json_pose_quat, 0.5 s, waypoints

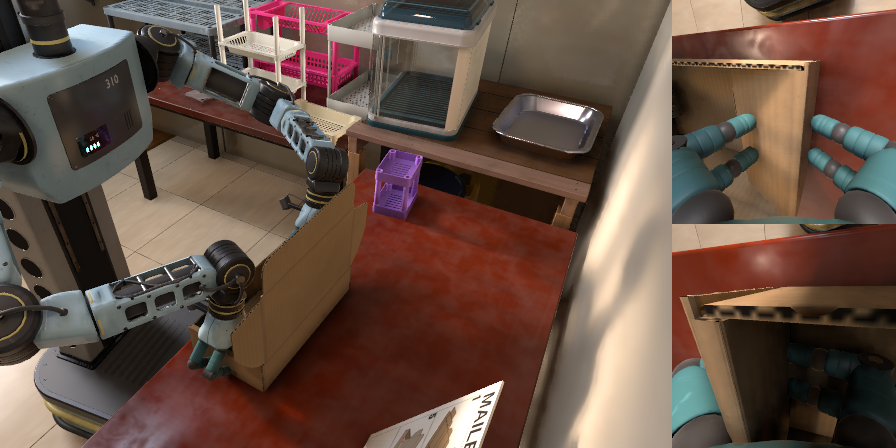R 441 -205 606, -5 -23 -97, 20 95 -24, 3, tips 19 -11 106, 19 9 106, -19 8 106, -19 -11 107. L 497 64 654, -6 -35 -94, 18 92 -35, 46, tips 19 30 115, 19 -32 115, -19 -33 116, -19 31 116. Base. Camera 796 -640 1352, -25 75 -61, 94 34 2
{"right": {"position": [0.441, -0.205, 0.606], "rotation": [0.012, -0.101, -0.988, 0.120], "gripper": 0.003, "thumb": [0.019, -0.011, 0.106], "index": [0.019, 0.009, 0.106], "middle": [-0.019, 0.008, 0.106], "ring": [-0.019, -0.011, 0.107]}, "left": {"position": [0.497, 0.064, 0.654], "rotation": [0.016, -0.097, -0.979, 0.178], "gripper": 0.046, "thumb": [0.019, 0.030, 0.115], "index": [0.019, -0.032, 0.115], "middle": [-0.019, -0.033, 0.116], "ring": [-0.019, 0.031, 0.116]}, "base": [0.000, 0.000, 0.000]}

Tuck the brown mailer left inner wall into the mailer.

{"right": {"position": [0.441, -0.205, 0.605], "rotation": [0.013, -0.100, -0.986, 0.130], "gripper": 0.000, "thumb": [0.019, 0.001, 0.090], "index": [0.019, 0.000, 0.106], "middle": [-0.019, 0.000, 0.107], "ring": [-0.019, 0.007, 0.075]}, "left": {"position": [0.499, 0.075, 0.617], "rotation": [0.007, -0.098, -0.993, 0.060], "gripper": 0.036, "thumb": [0.019, 0.027, 0.114], "index": [0.019, -0.025, 0.112], "middle": [-0.019, -0.026, 0.113], "ring": [-0.019, 0.025, 0.114]}}
